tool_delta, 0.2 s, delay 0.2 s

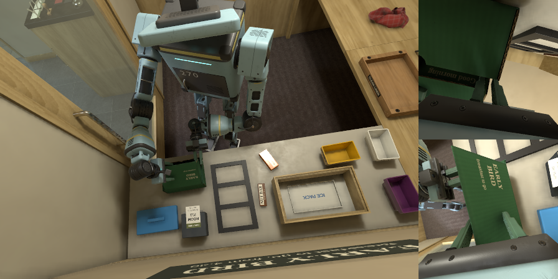R -327 1022 273, 33 93 20, 11 17 -98, 63. L -196 1071 328, 11 7 -99, 99 -1 11, 15. Base. Camera 1182, -12 91 39, 99 13 0

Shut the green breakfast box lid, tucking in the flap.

R493492514480500493499 L487506437500509500500 B500500500
